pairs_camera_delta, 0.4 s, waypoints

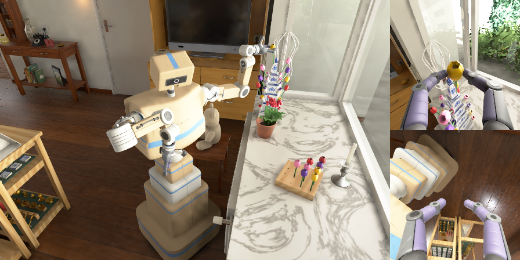R -136 191 1274, -11 78 62, -18 60 -78, 36, tips 0 -27 146, 0 26 147. L 505 -539 1718, 82 -23 52, 56 54 -63, 26, tips 0 22 145, 0 -20 146. Base. Camera 1110, -2 -83 -56

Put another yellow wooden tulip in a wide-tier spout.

R: position x=+0 y=+0 z=+0 rotation rx=-0.1 ry=+0.0 rz=+0.0 grip=-1 thumb thumb_x=+0 thumb_y=-1 thumb_z=+0 index index_x=+0 index_y=+0 index_z=+0 | L: position x=-50 y=-21 z=+135 rotation rx=-13.8 ry=-17.9 rz=-4.0 grip=-15 thumb thumb_x=+0 thumb_y=-10 thumb_z=-3 index index_x=+0 index_y=+15 index_z=-5 | base forward=+0 left=+0 turn_left=+0.0
